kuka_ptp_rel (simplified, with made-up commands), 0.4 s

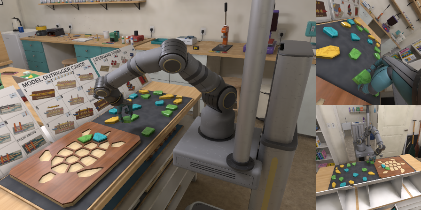R joints -57 42 -45 93 -3 75 121, 451 75 82, 0 1 -100, -25 -97 -1, 23, tips 13 14 105, 13 63 105, 6 38 53. Torso joints 505. Base. Camera -116 824 589, 43 -79 -44, -89 -46 -4

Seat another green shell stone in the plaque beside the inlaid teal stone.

PTP_REL {A1 -7.73, A2 -7.24, A3 1.60, A4 9.42, A5 -12.28, A6 -15.87, A7 -11.73}
GRIP(7.8)
